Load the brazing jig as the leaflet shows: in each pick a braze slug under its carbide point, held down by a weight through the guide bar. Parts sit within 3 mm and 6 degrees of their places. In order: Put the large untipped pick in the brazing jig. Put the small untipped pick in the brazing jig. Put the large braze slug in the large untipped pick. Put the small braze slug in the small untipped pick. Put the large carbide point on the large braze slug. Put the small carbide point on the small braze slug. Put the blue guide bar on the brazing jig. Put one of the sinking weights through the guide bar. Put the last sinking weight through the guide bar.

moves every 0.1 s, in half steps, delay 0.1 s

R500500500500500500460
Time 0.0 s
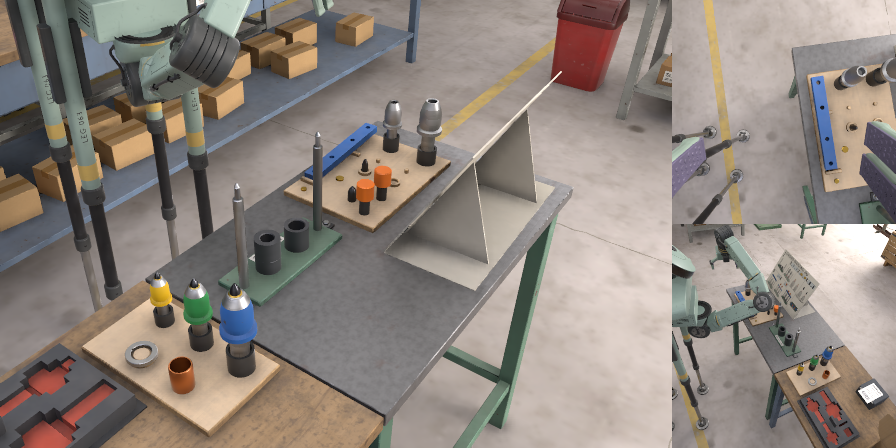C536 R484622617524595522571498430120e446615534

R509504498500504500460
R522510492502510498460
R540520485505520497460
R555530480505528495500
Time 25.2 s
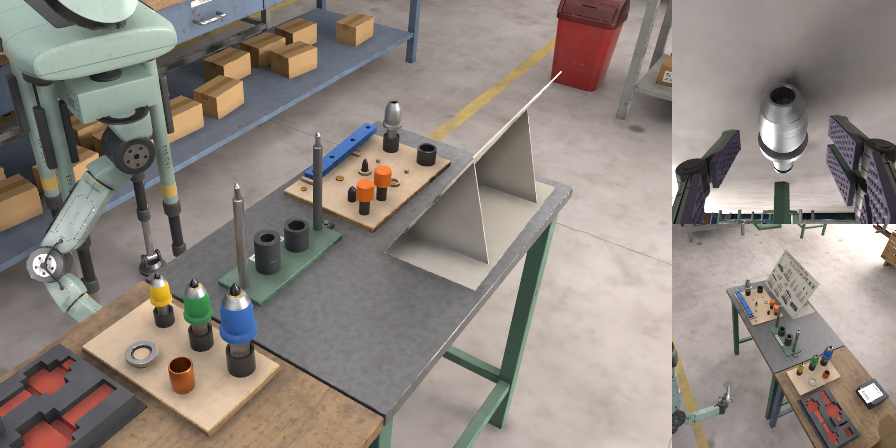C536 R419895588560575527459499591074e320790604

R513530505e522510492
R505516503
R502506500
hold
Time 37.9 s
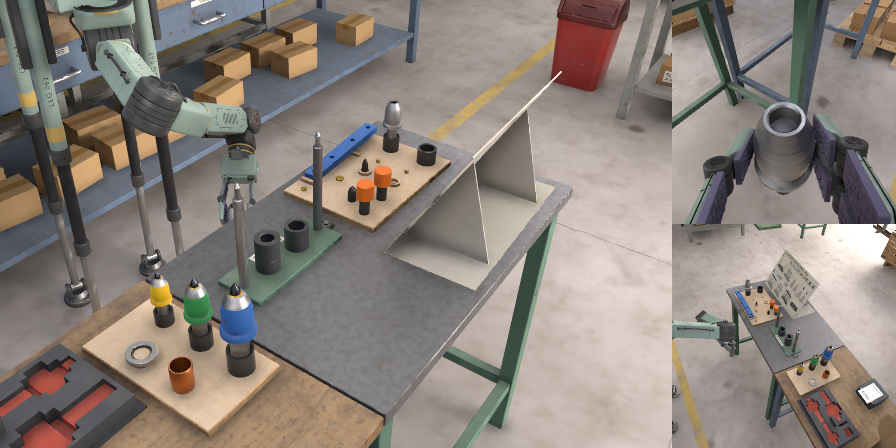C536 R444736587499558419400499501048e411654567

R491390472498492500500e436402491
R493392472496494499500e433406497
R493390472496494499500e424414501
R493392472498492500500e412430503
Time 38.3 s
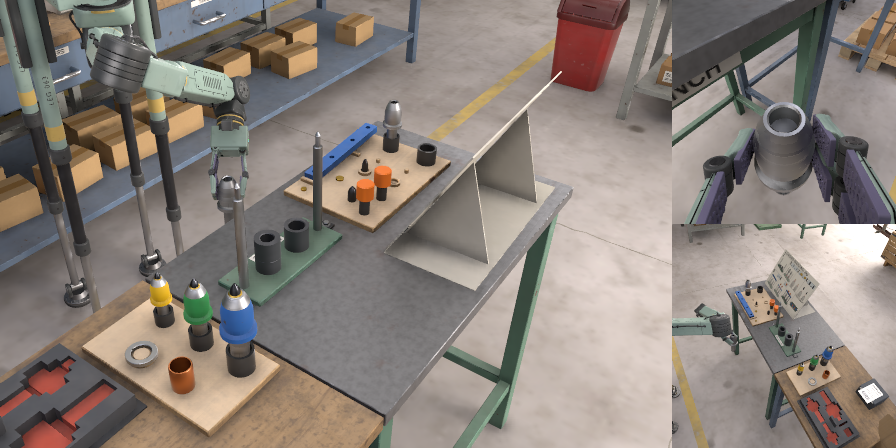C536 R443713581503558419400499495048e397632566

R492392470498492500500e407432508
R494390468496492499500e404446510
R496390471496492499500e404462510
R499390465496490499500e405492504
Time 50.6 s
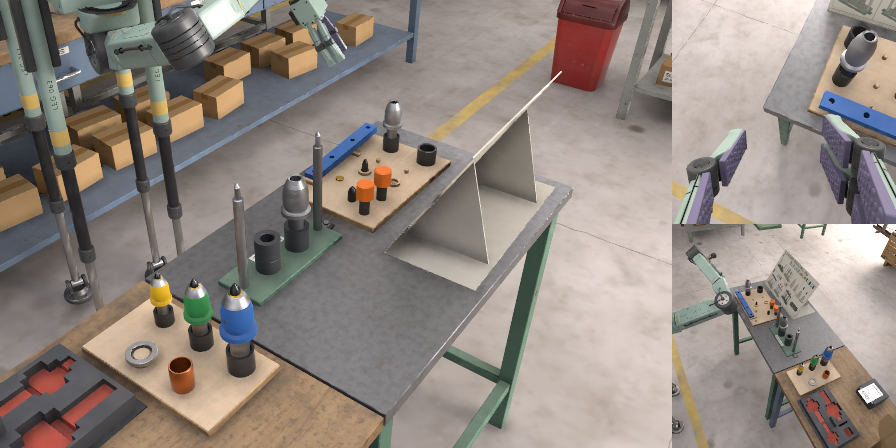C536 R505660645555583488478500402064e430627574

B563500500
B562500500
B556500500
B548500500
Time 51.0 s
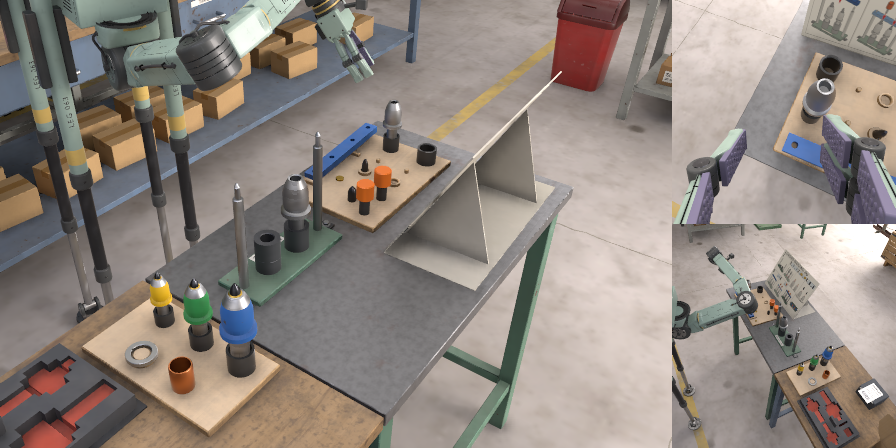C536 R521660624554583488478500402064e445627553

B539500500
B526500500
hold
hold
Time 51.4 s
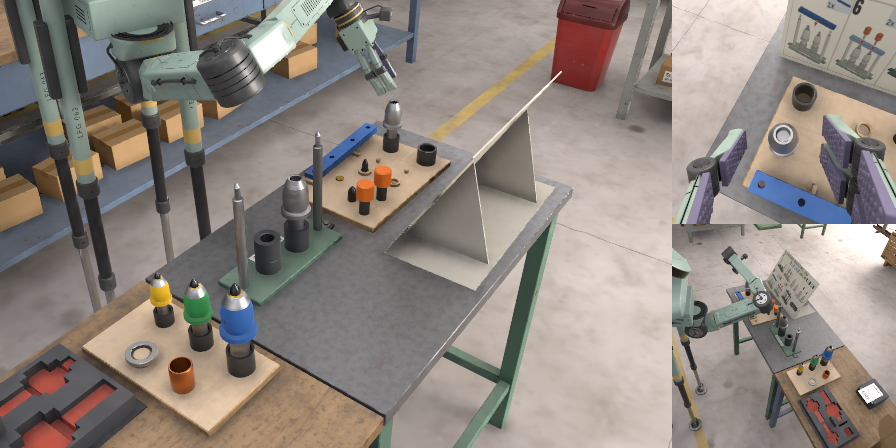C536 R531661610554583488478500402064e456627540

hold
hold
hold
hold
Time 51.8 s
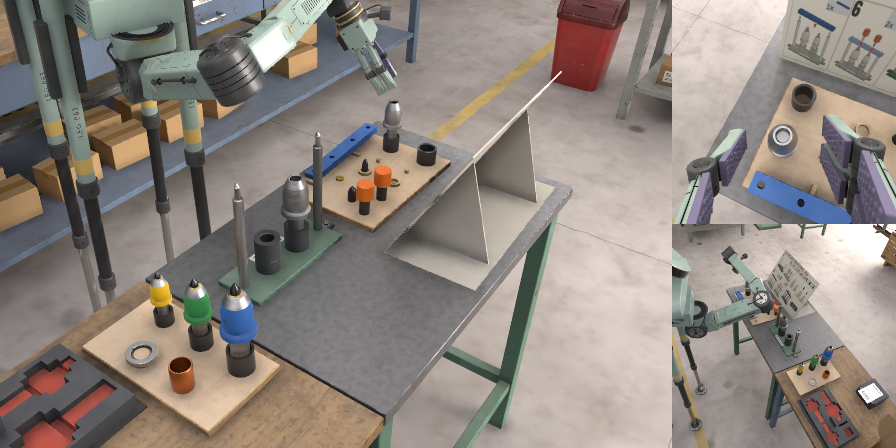C536 R531660611554583488478500402064e456627540

hold
R504514499
R508530500
R513548498
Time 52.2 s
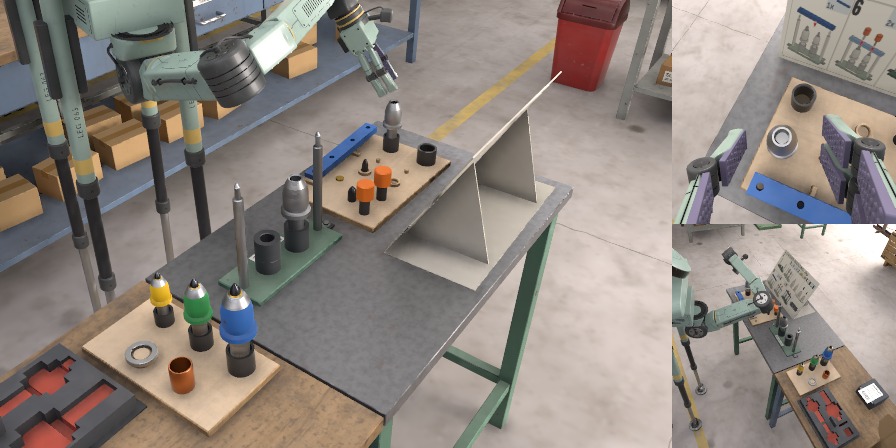C536 R531662610554583488478500402064e456627540

R515558499
R515558499
R513554498
R509542498
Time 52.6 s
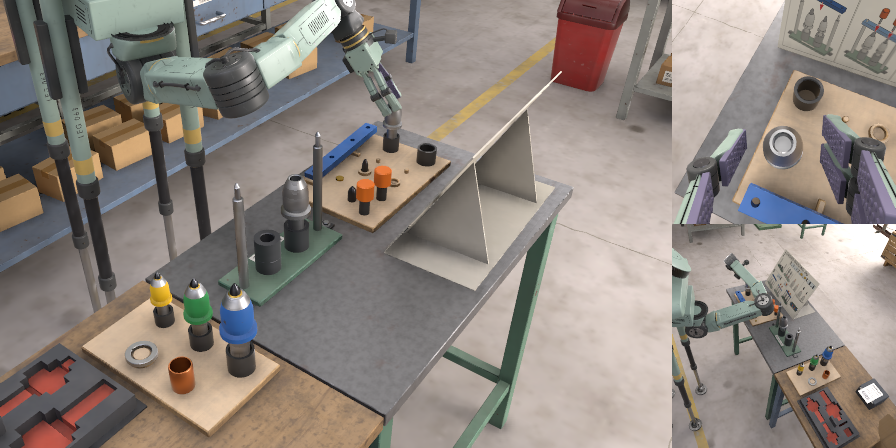C536 R534674610554583488478500402064e458632539

R506534499
R502518500
R500506500
hold
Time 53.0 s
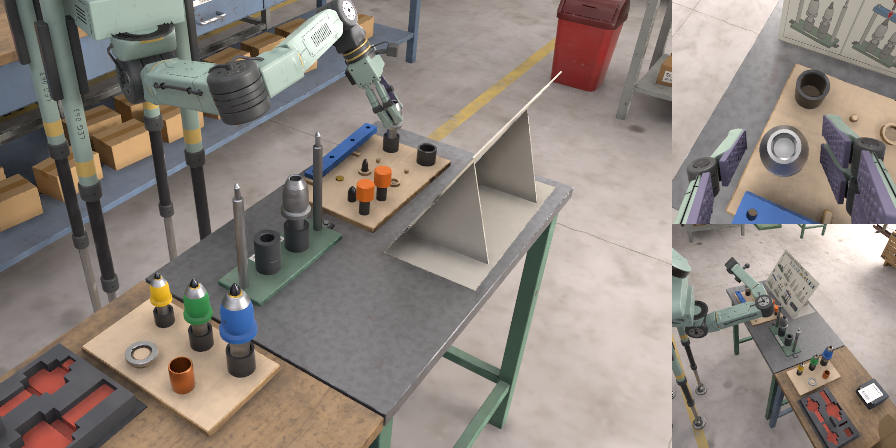C536 R535680610554583488478500402064e458636538

R500500498500500500460
R500500500500500500460
R500500500500500500460
R500500500500500500460
R500500500500500500460
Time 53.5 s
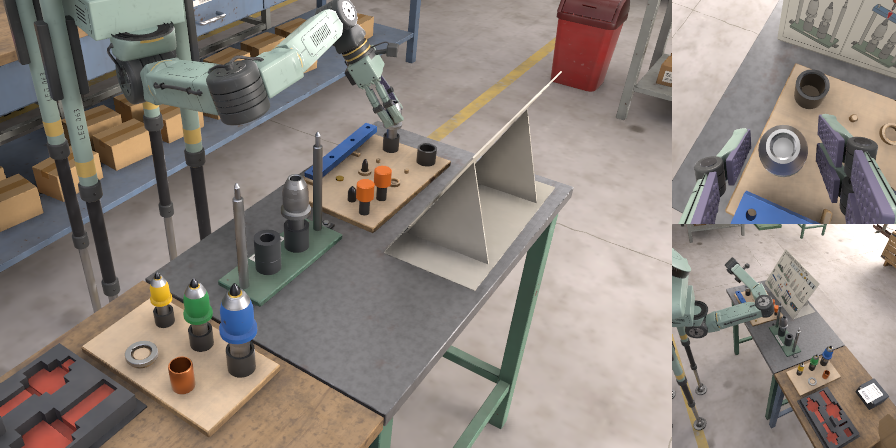C536 R535680610554583488478500402053e458636538

R500500500500500500460
R500500500500500500462
hold
hold
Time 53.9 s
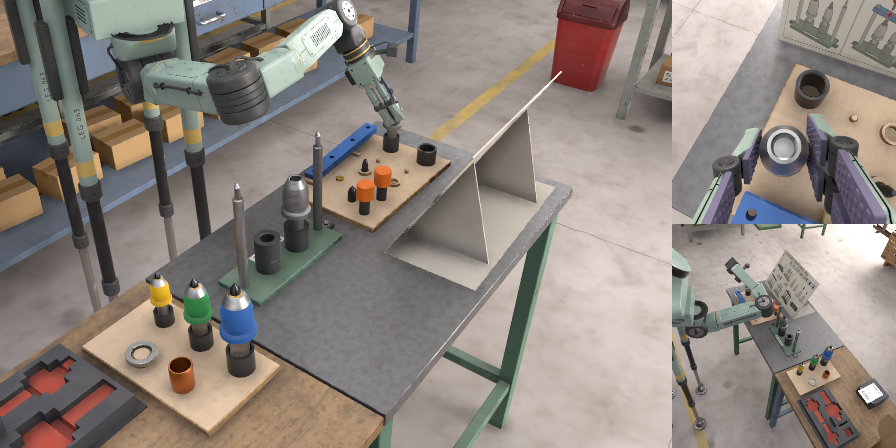C536 R535680610555583488478500402038e458636538

hold
hold
hold
R500482500
R500464500
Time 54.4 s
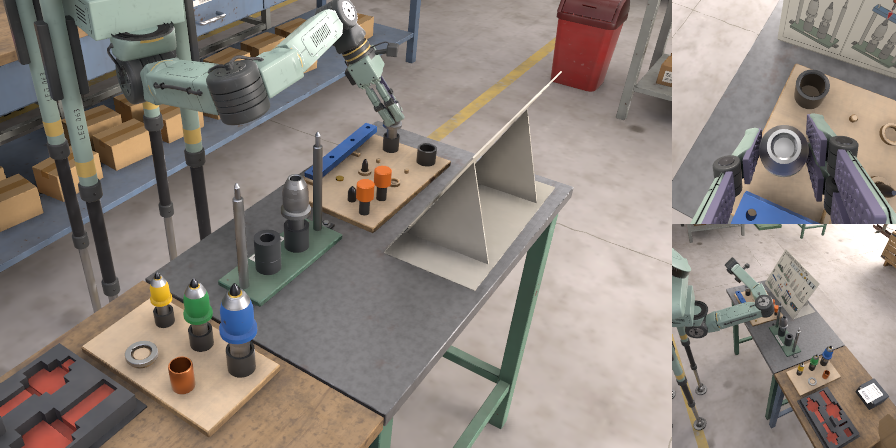C536 R535680610555583488479500402038e458636538

R500444500
R496438499
R492452490500502500500
R484472476500504500500
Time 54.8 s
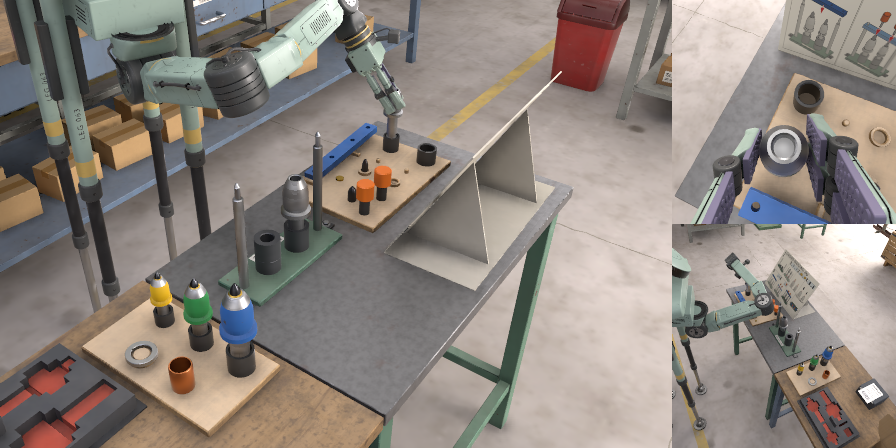C536 R535671610554583488479500402038e457631539

R469480453500508498500
R454478436500510498500
R442474421500514500500e430504451
R439474417500514502500
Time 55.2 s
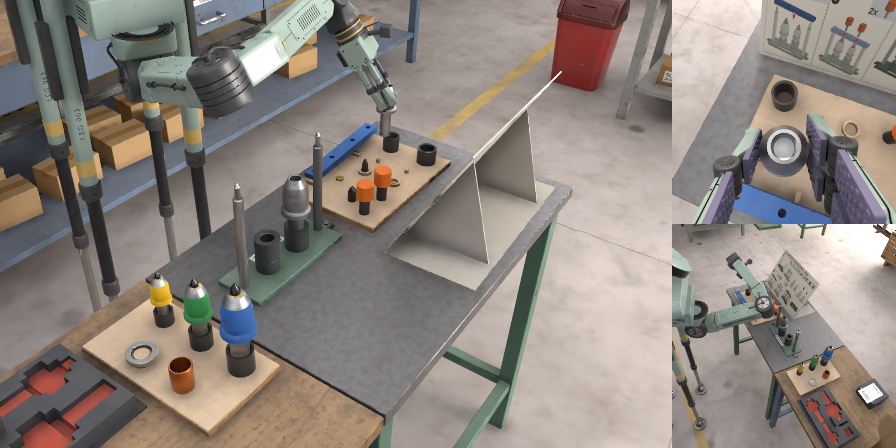C536 R529666600554583486474501404038e449630533

R434474413498514502500
R433472415498514500500
R433472417500514500500
R431474417500516500500
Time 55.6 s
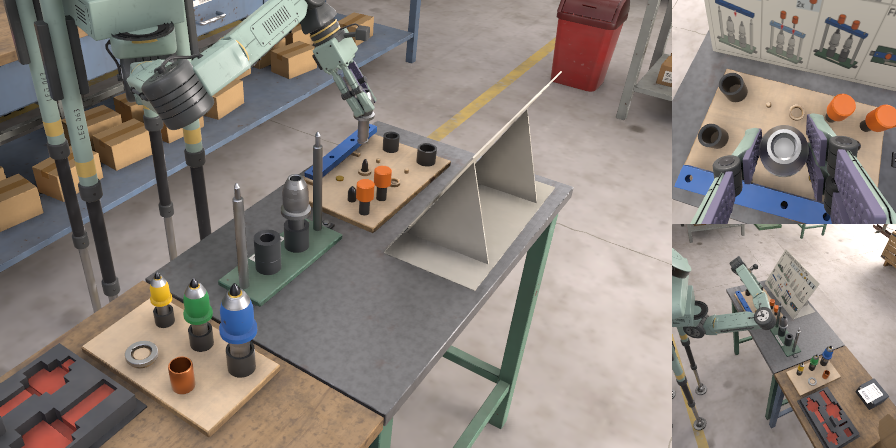C536 R516661583552583480464500407038e432631524

R429474417500516500500e409518474
R430474419500514500500e406516479
R430476419500514500500e389490492
R428476419498514502500e384488497
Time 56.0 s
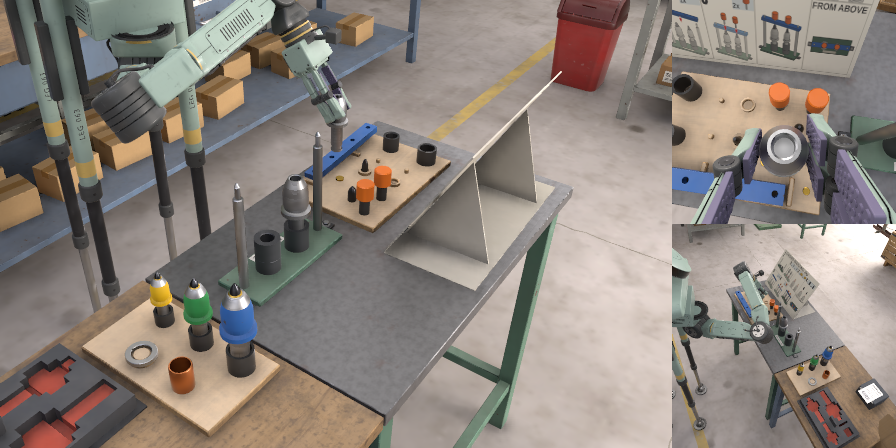C536 R501656565550583475454501411038e412634518

R428474421498514502500
R428476419500516500500
R433478417500514500500e395498518
R432480413500514500500e393498524
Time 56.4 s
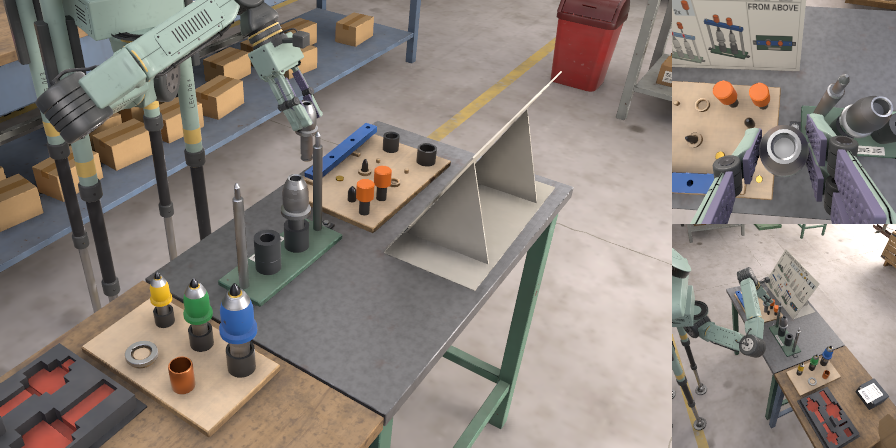C536 R486651548547583470445500416038e390635518

R436482412500514500500
R443486409500514500500
R458494404498516500500
R471502398498516500500
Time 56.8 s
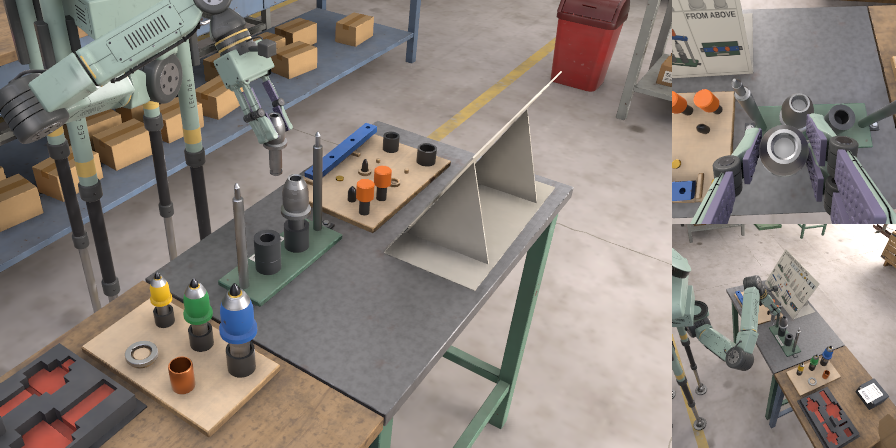C536 R473648528543583466437500422038e371637522

R490516396500514500500
R503528401500514500500
R511540423498512500500
R512544451498510500500
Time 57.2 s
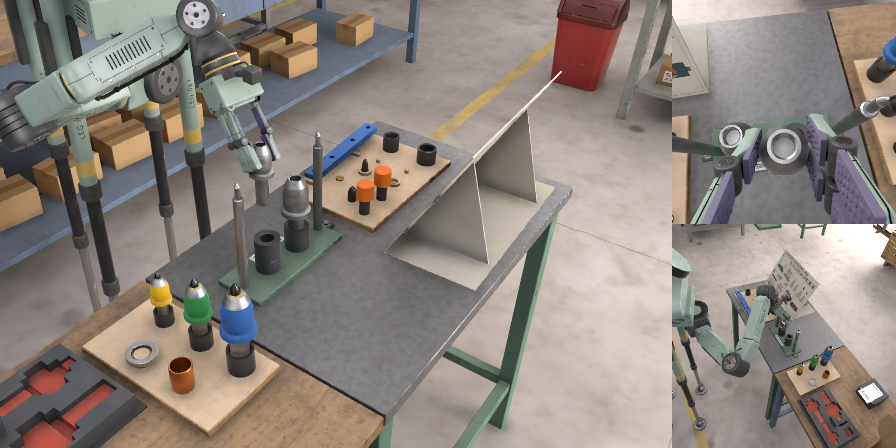C536 R470652507539583461429500429038e366642523

R508536479
R503524495500504500500
R502510502
hold
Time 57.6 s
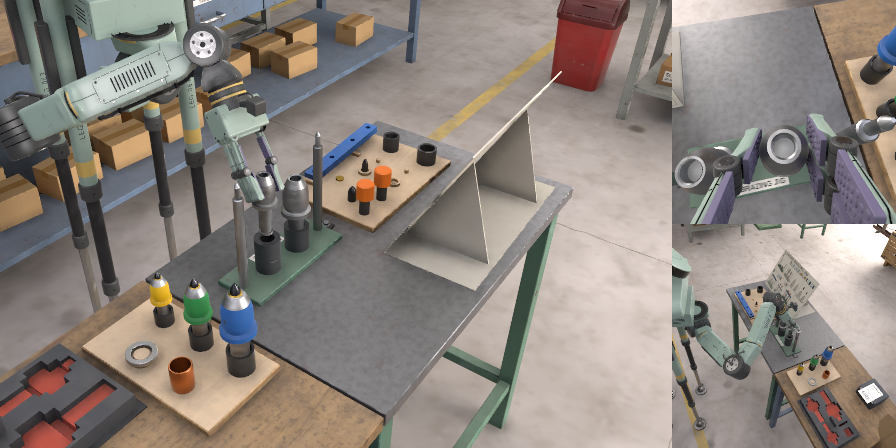C536 R472661500537583459426500433038e367646522

hold
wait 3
R498496502
hold
hold
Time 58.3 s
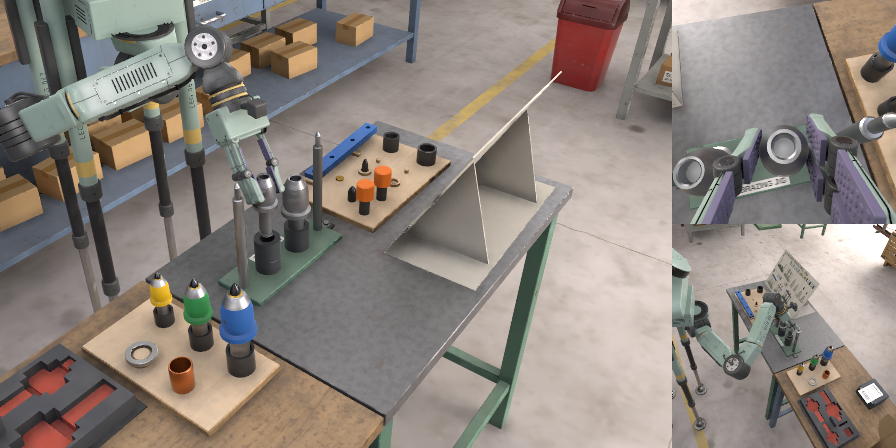C536 R472661500537583459425500433038e367646522

hold
R500498502
R500502502e500510498
R500506500
R500508500
R498508502
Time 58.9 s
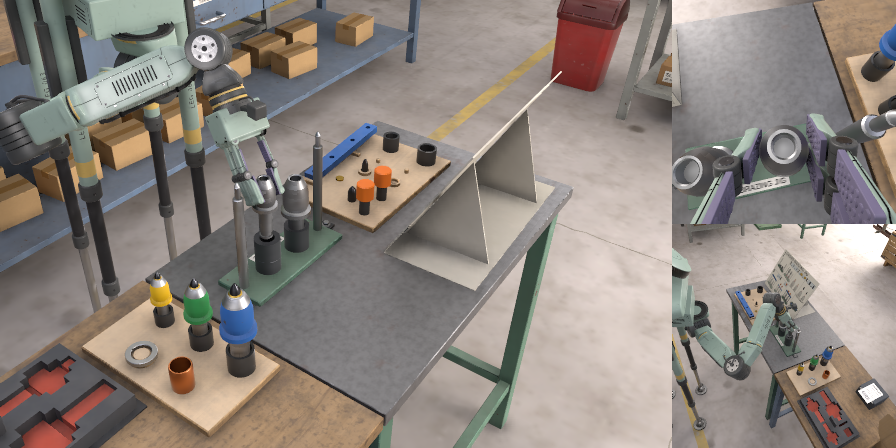C536 R472662500537583459425500433038e367648522

R498508502
R498508502
R500508502
R500506502
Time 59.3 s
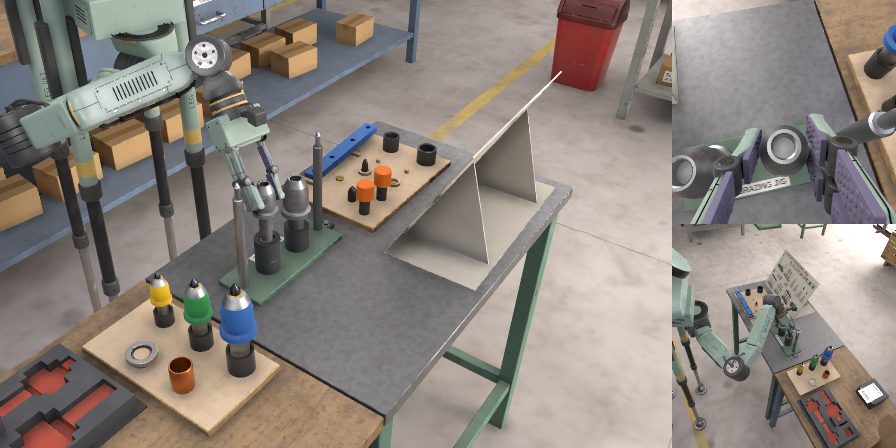C536 R472665500537583459426500433038e366650522

R500506502
R498508502
R498508502
R500508502
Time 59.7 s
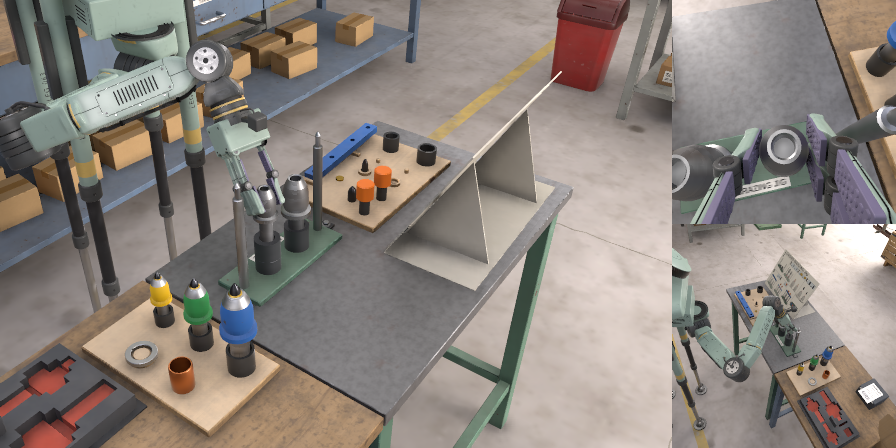C536 R472667500537583458425500433038e366651522

R500506502
R500506500
R498506500
R498508502
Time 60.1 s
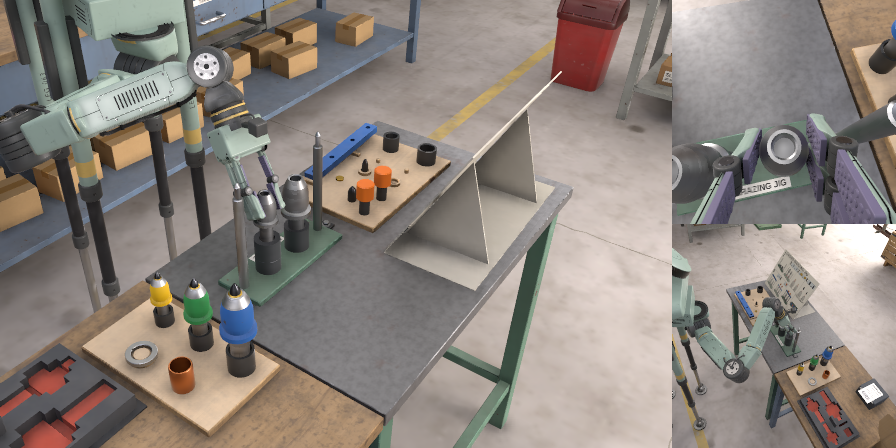C536 R472670500537583459425500433038e365652522

R498508502
R500508502
hold
hold
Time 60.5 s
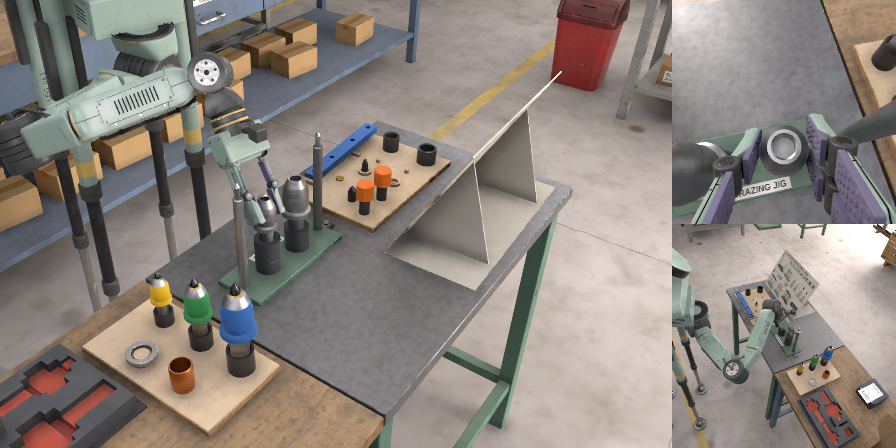C536 R472672500537583459426500433038e365654522

R500502500500500500512
hold
hold
hold
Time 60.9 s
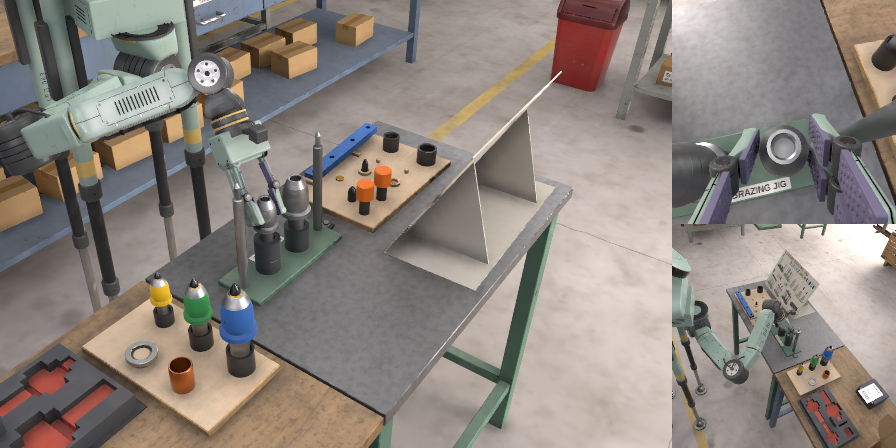C536 R472673500537583458425500433045e365654522

hold
hold
R497484504
R495464507
R489446516504496503500
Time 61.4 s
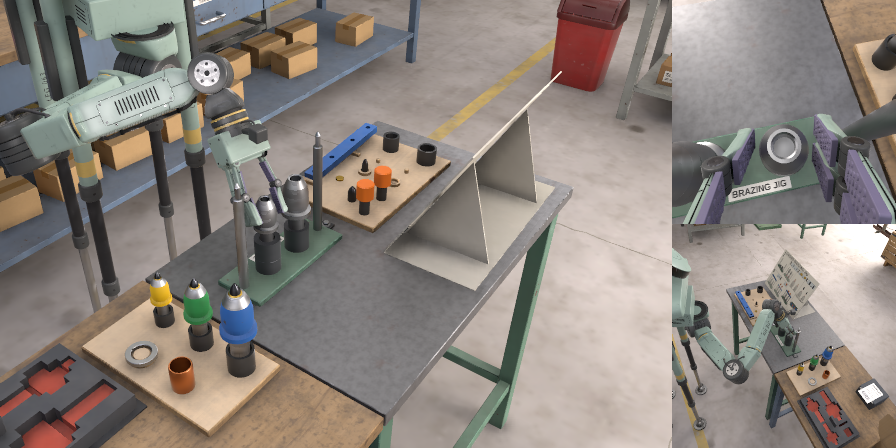C536 R472672500537583458426500433050e365653522

R488438528507494505500
R498442553510490510500
R509456577512488513484
R523478590512488513500e540444496
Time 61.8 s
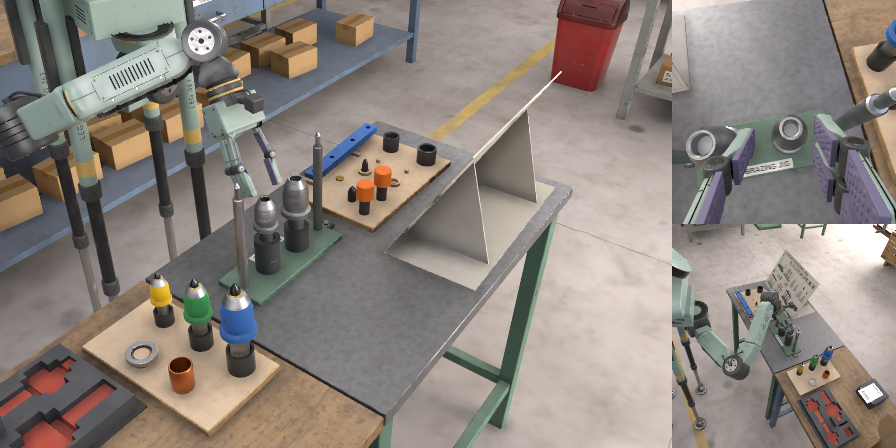C536 R470660507535586464428500430050e367645522

R534496598514486513500e541436500
R540512596513486515500
R544524594513486515500
R547532591513486515500
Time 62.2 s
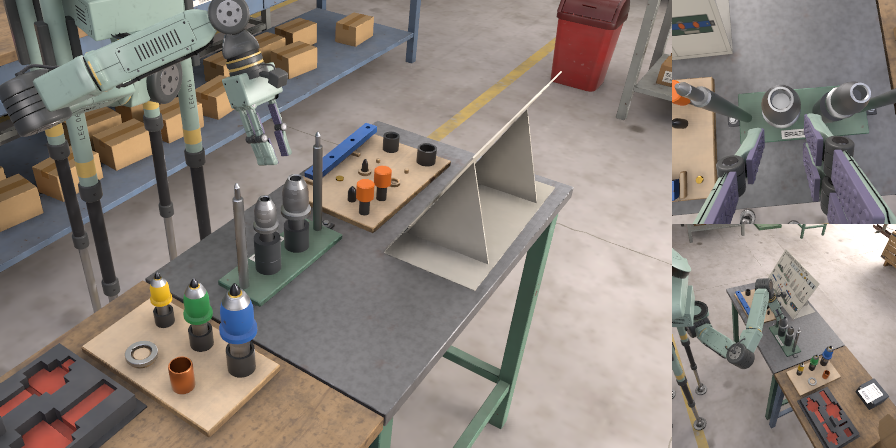C536 R476658526529592474435499424034e376633521

R548536587511486514500
R548542585511486514500
R547546581511486514500
R548550579511486514500
